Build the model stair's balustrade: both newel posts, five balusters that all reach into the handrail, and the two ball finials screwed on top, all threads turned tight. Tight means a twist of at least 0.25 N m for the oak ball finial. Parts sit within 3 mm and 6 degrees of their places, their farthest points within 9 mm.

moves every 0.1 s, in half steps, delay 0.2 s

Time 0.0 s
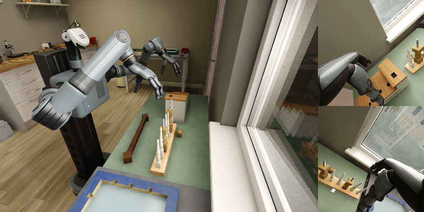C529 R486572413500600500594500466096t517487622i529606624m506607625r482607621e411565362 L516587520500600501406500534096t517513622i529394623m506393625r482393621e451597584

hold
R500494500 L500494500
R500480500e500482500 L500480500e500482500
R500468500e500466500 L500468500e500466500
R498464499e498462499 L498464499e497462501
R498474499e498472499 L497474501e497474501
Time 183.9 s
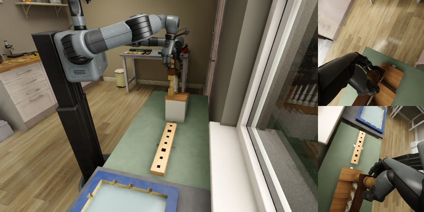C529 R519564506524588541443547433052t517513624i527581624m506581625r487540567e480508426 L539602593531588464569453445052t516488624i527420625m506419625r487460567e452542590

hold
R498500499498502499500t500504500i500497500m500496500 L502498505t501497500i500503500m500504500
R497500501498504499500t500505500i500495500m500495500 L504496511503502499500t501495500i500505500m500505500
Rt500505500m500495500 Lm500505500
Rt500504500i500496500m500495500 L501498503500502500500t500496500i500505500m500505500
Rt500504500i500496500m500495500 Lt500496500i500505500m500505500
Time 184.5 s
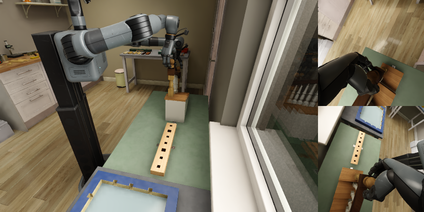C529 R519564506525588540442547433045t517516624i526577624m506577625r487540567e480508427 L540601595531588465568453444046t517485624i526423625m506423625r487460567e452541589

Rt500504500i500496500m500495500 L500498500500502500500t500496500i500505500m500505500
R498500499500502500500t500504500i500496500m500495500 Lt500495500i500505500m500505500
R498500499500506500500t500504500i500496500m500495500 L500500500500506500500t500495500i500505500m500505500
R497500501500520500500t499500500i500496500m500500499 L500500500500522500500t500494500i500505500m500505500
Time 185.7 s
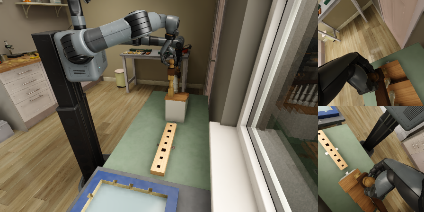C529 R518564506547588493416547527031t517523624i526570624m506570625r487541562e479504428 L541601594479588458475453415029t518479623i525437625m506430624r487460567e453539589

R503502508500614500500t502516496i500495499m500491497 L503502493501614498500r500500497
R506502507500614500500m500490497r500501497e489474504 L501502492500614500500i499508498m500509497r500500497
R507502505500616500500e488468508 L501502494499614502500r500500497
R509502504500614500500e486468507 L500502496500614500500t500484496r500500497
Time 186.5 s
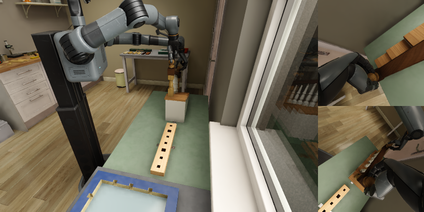C529 R519563507492589454529546584030t517524623i526569624m506570625r487542557e474493432 L541601593458588522416453527027t519478624i525437625m506431625r487460560e453538589

R506504492497614501500e481472518 L490502502500614500500t498484496r500499498
R506504492497616501500e480472522 L489504504501616503500
R504504491497616503500e482474521 L491504507501614503500
R502504490498614504500e484476521 L492504508501614503500
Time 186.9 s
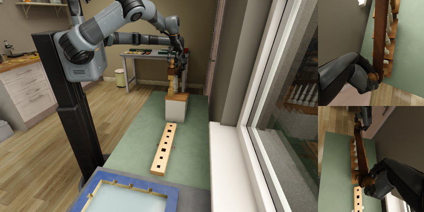C529 R519563507461589476582546534030t517524623i526569624m506570625r486542556e470487436 L540601593490588546465454581027t518477623i525437625m506431625r487458557e452539590

R502504490499614502500e484480521 L492504508502614501500
R500504491499614502500e483482523 L492504508502614501500
R497504492498614504500e485484524 L493504510502614501500t501484496m500508497r500499500
R494504493498614504500 L495504511502614501500
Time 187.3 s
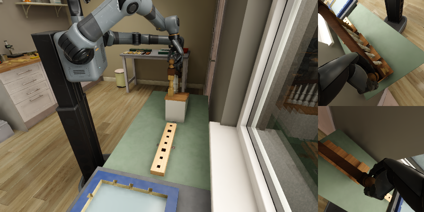C529 R520564506456589514579546460030t517523623i526569624m506570625r486542556e467482440 L540601593528588538537454580027t518478623i525438625m506431625r487458556e452538590

R493504495498610504500 L498504510504610502500
R493504497499590502500e487492520 L501502507504590500500
R494504498501564503500e488492517 L503502503503564499500
R497502501501534503500 L502502501501534498500
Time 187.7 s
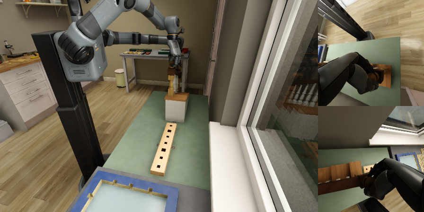C529 R519564506480589542525546415030t517523623i526569624m506570625r486542556e464479444 L539601594546588506584454527027t518478624i525438625m506431624r486457556e453538590

L503502499500512500500
hold
hold
hold
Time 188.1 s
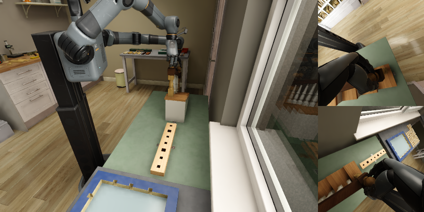C529 R519564506490589545506546411030t517523623i526569624m506570625r486542556e463478446 L539601595546588496588454508027t519478624i525438625m506431625r486457556e453538589

R499504502502496501500t501511498i500497500m500492498 L501502498501498498500t499487497i500506498m500506498
R501504503502490501500t500504499i500499500m500497499 L502502496501492498500t500496499i500502499m500502499
R502502501502476501500t500499500i500501500m500501500 L502502496501476498500t500501500i500499500m500499500
R504502502502456501500t500499500m500502500 L502502494501458498500t500501500i500498500m500498500e498494504
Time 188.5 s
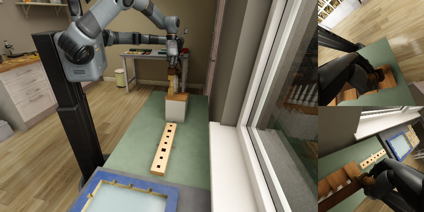C529 R519564506488589545508546411031t517522624i526569624m506569625r486542556e463478445 L539601594547588497588454510028t518478623i525438625m506431624r486457556e453538589

R507502505502424501500t500499500i500502500m500503500 L503502493500426500500t500502500i500498500m500498500
R506502507502398501500t500498500i500503500m500503500e515514480 L504500491500400500500i500497500m500497500
R506500507503388499500t500495500i501506500m500507500r500499502e516514479 L504500491500388500500t500505500i501492500m500494500r500501502
R503500508503386499500t499495500i501506500r500499505e517516477 L505500493498386499500t500506500i502484500m500493500r500501505
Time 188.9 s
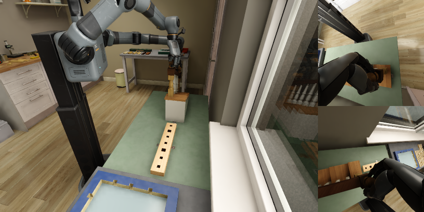C529 R520564506466588533550546427036t517520624i526572624m506572625r486542556e466481442 L540601594542588521572453552032t518481624i525436625m506429624r486457556e453538589

R500498509501386498500t499497500m500504500r500499505 L505500493498386499500t499504500i502483499m500496500r500501505
R500498511501386498500r500499506e516520479 L506498496500386500500t499500500i501493500r500501505
R498500510502386501500r500499505e515520480 L508500497500386500500i500501500r500501505
R497500507502386501500r500499504e518524479 L509500500500386500500r500501504
